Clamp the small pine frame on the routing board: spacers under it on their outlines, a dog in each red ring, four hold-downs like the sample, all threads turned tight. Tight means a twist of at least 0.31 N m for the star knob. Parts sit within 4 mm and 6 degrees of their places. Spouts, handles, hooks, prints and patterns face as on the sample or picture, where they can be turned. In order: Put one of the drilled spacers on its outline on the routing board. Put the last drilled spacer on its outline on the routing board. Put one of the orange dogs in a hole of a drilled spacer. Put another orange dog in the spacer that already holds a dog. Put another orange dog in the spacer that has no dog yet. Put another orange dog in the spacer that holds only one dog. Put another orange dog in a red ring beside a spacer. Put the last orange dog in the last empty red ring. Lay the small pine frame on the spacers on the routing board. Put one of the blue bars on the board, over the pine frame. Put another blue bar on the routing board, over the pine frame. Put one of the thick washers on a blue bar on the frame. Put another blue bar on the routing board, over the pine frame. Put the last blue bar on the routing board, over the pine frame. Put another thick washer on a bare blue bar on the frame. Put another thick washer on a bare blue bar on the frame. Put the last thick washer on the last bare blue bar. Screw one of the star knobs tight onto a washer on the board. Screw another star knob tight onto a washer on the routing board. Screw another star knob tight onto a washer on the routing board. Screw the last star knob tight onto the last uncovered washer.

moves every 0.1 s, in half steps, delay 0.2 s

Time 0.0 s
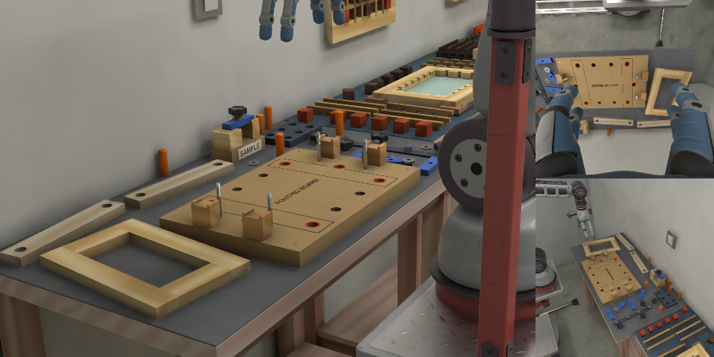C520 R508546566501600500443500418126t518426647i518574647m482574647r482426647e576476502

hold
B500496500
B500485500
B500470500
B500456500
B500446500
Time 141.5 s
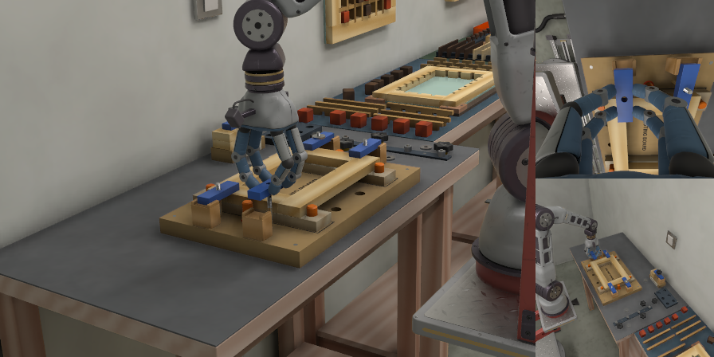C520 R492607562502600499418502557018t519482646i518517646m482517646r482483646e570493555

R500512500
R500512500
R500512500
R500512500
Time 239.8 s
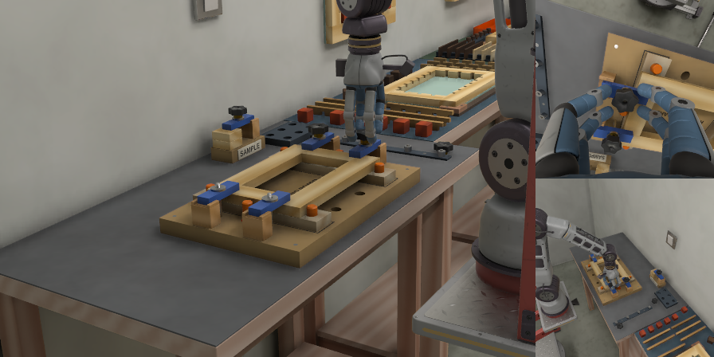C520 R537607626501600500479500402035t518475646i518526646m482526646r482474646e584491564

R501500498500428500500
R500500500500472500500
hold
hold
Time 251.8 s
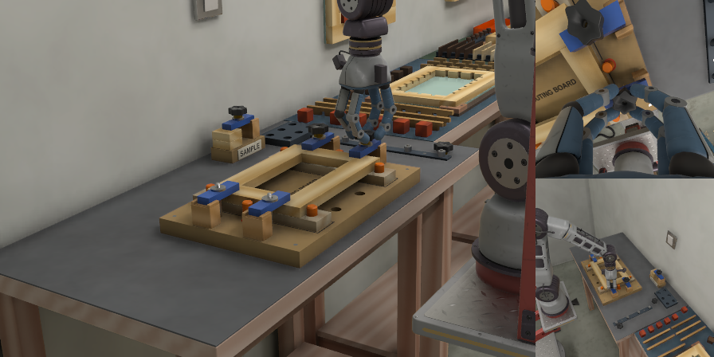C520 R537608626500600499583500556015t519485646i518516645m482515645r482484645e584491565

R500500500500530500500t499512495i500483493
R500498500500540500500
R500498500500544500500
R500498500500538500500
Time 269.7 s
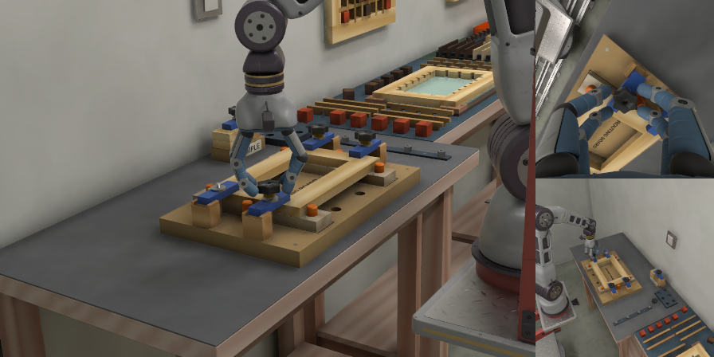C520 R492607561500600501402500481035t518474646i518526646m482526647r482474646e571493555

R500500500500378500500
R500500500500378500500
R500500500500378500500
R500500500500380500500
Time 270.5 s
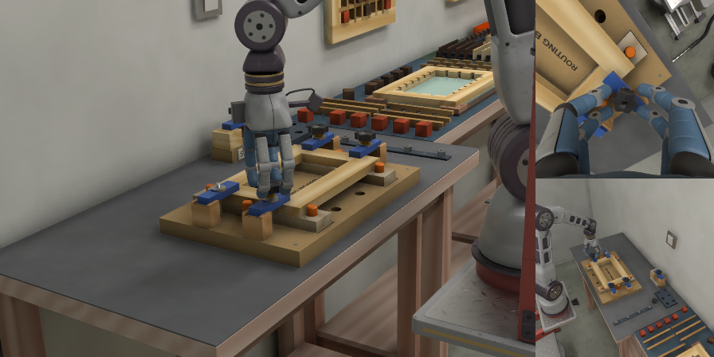C520 R492607561500600499536499407035t518474646i518526646m482526647r482474646e571493555

R500500500500382500500
R500500500500418500500
R500500500500464500500
hold
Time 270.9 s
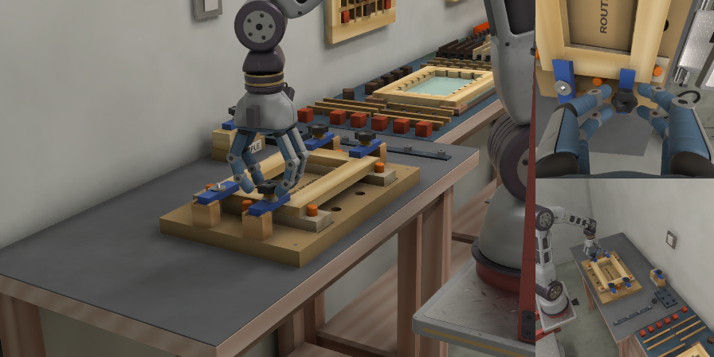C520 R492607561501600500594499465035t518474646i518526646m482526647r482474646e571493555

hold
R500500500500506500500m500499500
R500500500500512500500t500504500i500496500m500496500r500504500
R500500500500526500500t500508500i500493500m500492500r500507500
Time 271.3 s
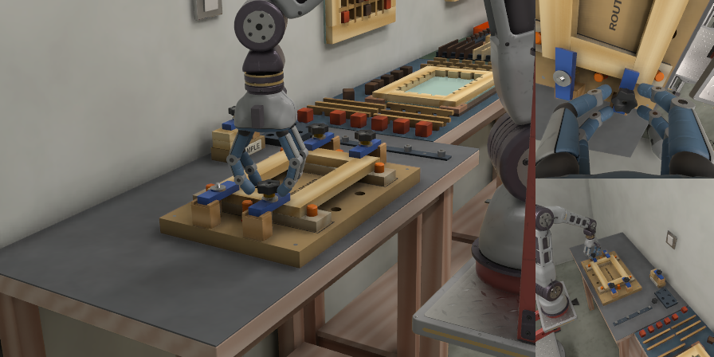C520 R492607561501600500596499472035t518474646i518526646m482526647r482474646e571493555

R500500500500544500500t500510500i500490500m500490500r500510500
R500500500500574500500t500501500i500498500m500498500r500502500
R500500500500602500500t500504499i500493498m500493498r500507498
R500500500500616500500t500508497i500488496m500487495r500512496
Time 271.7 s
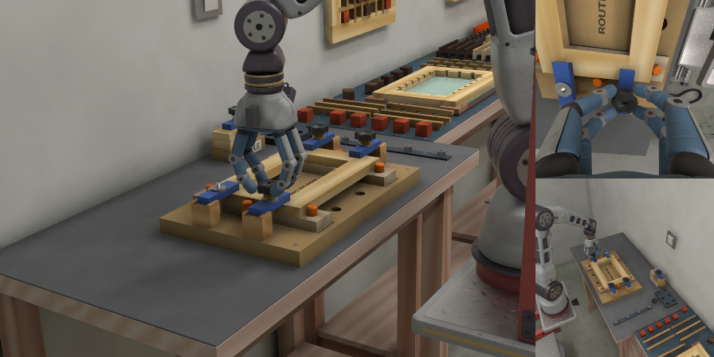C520 R492607561500600500586500450020t518482647i518518646m482518647r482481646e571493555

R500500500500620500500t500510496i500487495m500486494r500513495
R500500500500622500500t500509496i500487495m500485494r500514495
R500500500500622500500i500487495
R499500502500620500500t500509497
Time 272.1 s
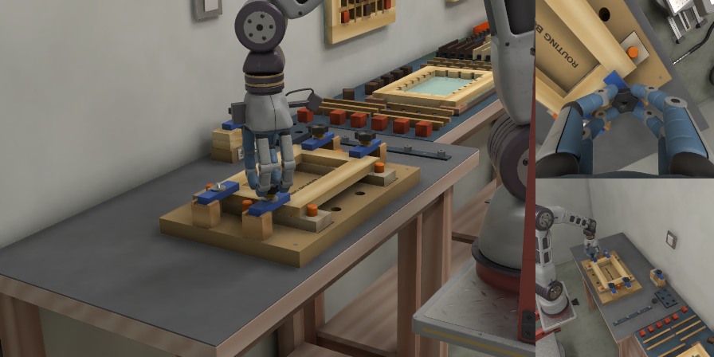C520 R492607560500600500521500402016t518484646i518516645m482517646r482484646e571493555

R499500502500620500500r500513495
R500500500498620499500
R500500500500620500500
R499500502500620500500
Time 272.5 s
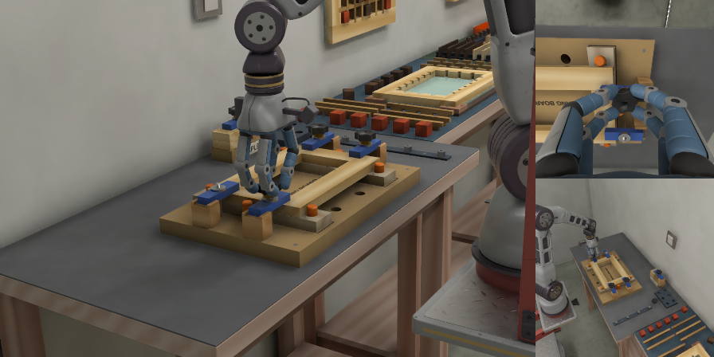C520 R492607561500600500447501415015t519484646i518516645m482517646r482484645e571493555

R499500502500620500500
R499500502500620500500
R500500500500620500500
R500500500500620500500
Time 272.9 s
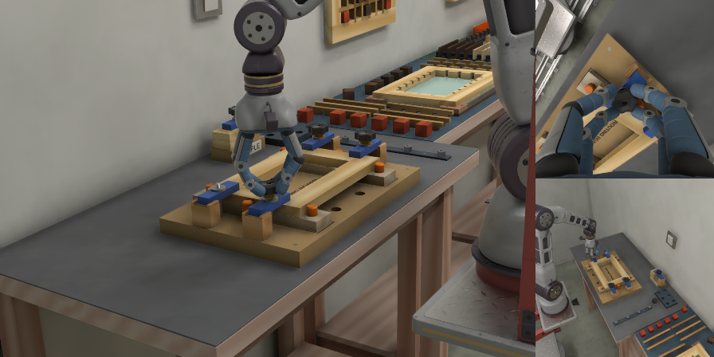C520 R492607560501600500400501496015t519484646i518516645m482516646r482484645e570493555

R499500502500622500500
R499500502500622500500
R502500501500620500500
R502500501500620500500
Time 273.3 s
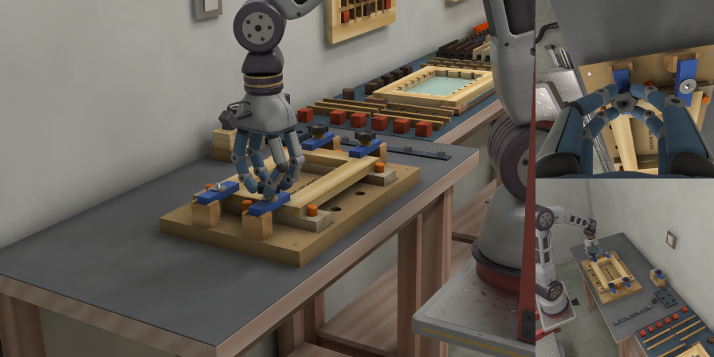C520 R492607560501600500433501574015t519484646i518515645m482516646r482484645e570493555

R500500500500620500500
R500502500500620500500
R500502500500620500500
R502500501500620500500
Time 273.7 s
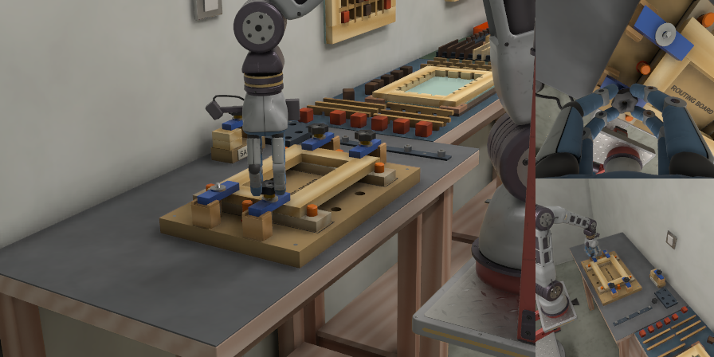C520 R492607560501600500513500599015t519484646i518515645m482516646r482484645e570493555

R500502500500620500500
R500502500501620498500
R500502500501612498500
R500502500500572500500
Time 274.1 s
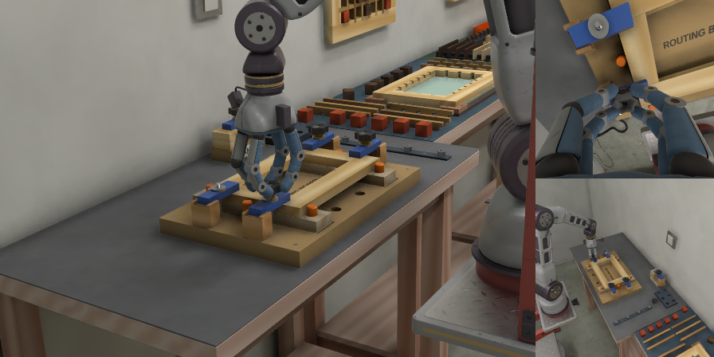C520 R492607561500600500584500554015t519484646i518515645m482516646r482484645e571493555

R500500500500528500500
R500500500500506500500
Rt499507497i501490496m501489496r501511496
Rt499505498i501493497m501491497r501508497
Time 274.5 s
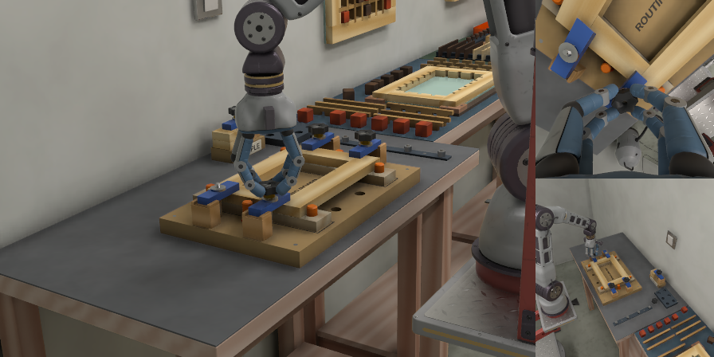C520 R492607560501600500599499514015t519484646i518515645m482516646r482484645e570493555

Rt499504498i501495498m501493498r501506498
R500502500500496500500t500502499i500498499m500498499r500502499
R500502500500492500500t501500500i500499500m500500499r500501500
R500502500500482500500i500499500m500501500r500500499
R500502500500466500500t500499500i500501500r500499500
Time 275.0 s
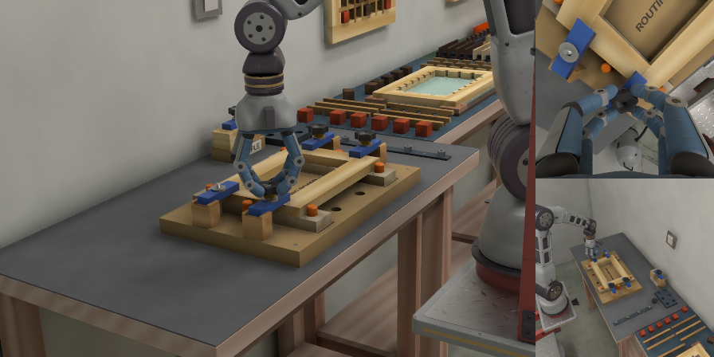C520 R492607561500600500599500515017t518483646i518516645m482517646r482483646e571493555

R500502500500432500500m500501500
R500500500500400500500t500496500i500503500m500503500r500498500
R500500500500382500500t500493500i500507500m500507500r500494500
R499500502500378500500t499492500i500508500m500509500r500492500
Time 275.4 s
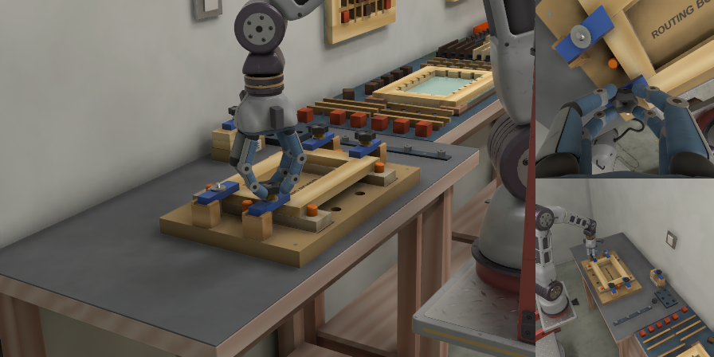C520 R492607560500600500591500541020t519482646i518518646m482518646r482482646e570493555

R499500502500378500500t499495501i500505501m500505501r500495501
R500500500500380500500
R500500500500380500500
R500500500500378500500t500501500
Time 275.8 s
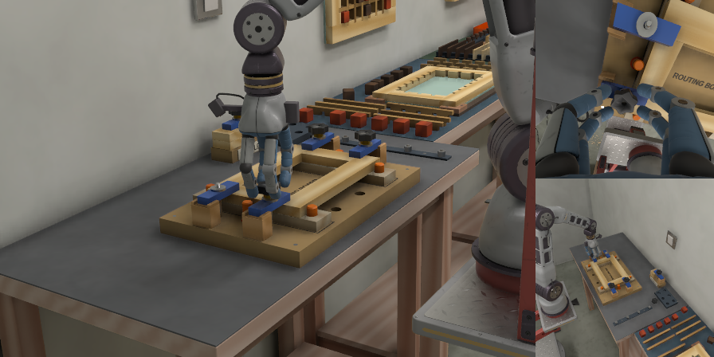C520 R492607561501600500518500598035t518474646i518526646m482526646r482474646e570493555

R500500500500378500500
R500500500500378500500
R500500500500378500500
R500500500500378500500
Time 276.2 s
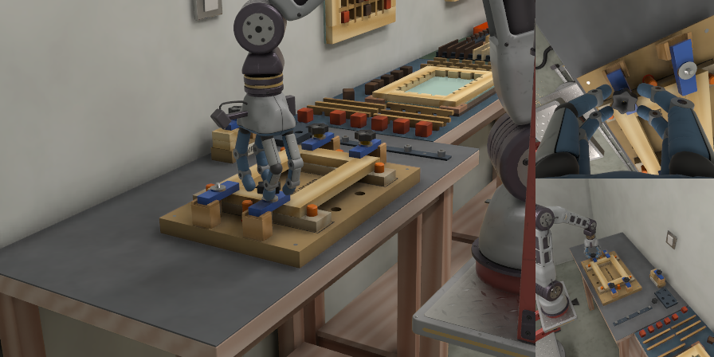C520 R492607561501600500436500576035t518474647i518526647m482526647r482474647e570493555

R500500500500380500500
R500500500500380500500
R500500500500378500500
R500500500500378500500
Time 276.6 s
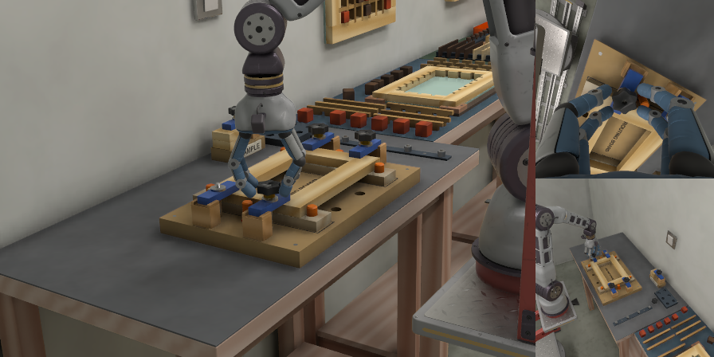C520 R492607561500600500400500499035t518475647i518526647m482526647r482474647e570493555

R500500500500378500500
R500500500500380500500
R500500500500380500500
R500500500500378500500
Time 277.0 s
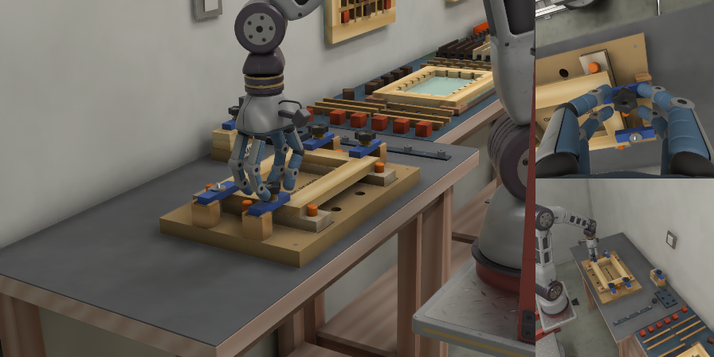C520 R492607561500600500437500422035t518475647i518526647m482526647r482474647e570493555

R500500500500378500500
R500500500500378500500
R500500500500378500500
R500500500500378500500
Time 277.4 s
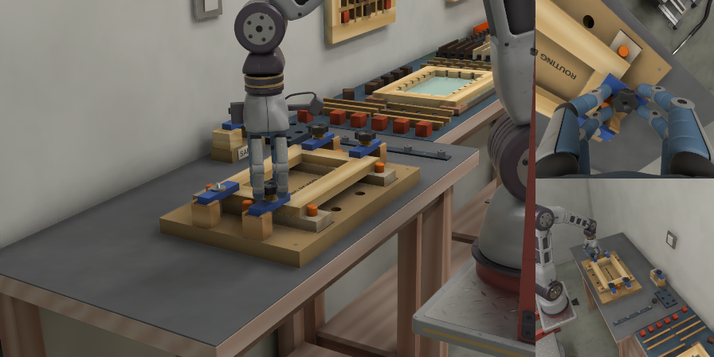C520 R492607561500600500520500402035t518475647i518526647m482526647r482474647e570493555

R500500500500380500500
R500500500502388501500
R500500500502428501500
R500500500500470500500
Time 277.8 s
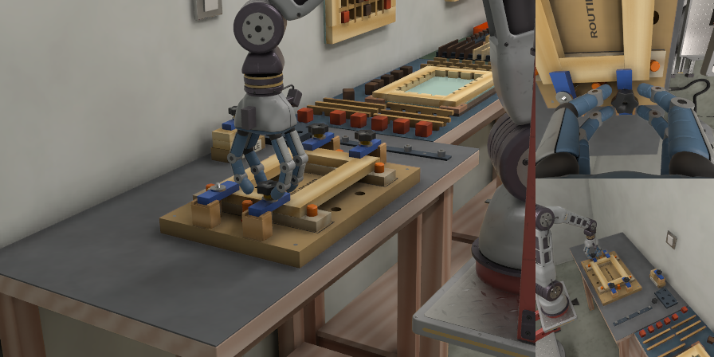C520 R492607561501600499582499443035t518475647i518526647m482526647r482474647e570493555

R500500500
hold
R500498500500502500500t500502500i500498500m500498500r500502500
R500500500500506500500t500505500i500494500m500495500r500505500
R500500500500510500500t500509500i500491500m500491500r500509500
